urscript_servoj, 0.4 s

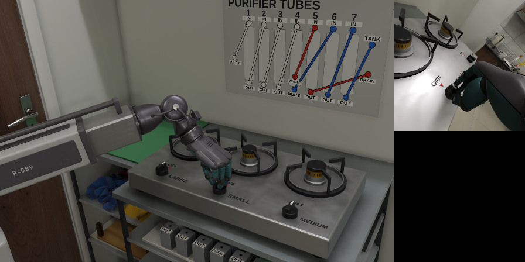R joints 36 99 99 -28 -74 50, 537 -447 114, 0 0 -100, 9 -100 0, 13, tips 15 32 122, 24 64 123, 6 57 123, -8 31 78, -18 32 70. Torso joints 578. Base. Camera -216 -939 706, 73 53 -44, 56 -82 -7
servoj([0.6303, 1.7196, 0.099, -0.4876, -1.2926, 0.8810])
rq_move(219)
set_thumb([0.015, 0.032, 0.122])
set_index([0.024, 0.064, 0.123])
set_middle([0.006, 0.057, 0.123])
set_ring([-0.008, 0.031, 0.078])
set_little([-0.018, 0.032, 0.070])
set_torso([0.578])
set_base([0.000, 0.000, 0.0000])

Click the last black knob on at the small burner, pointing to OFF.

rq_move(255)
set_thumb([0.015, 0.038, 0.120])
set_index([0.023, 0.061, 0.122])
set_middle([0.006, 0.053, 0.121])
set_ring([-0.008, 0.030, 0.077])
set_little([-0.018, 0.032, 0.071])
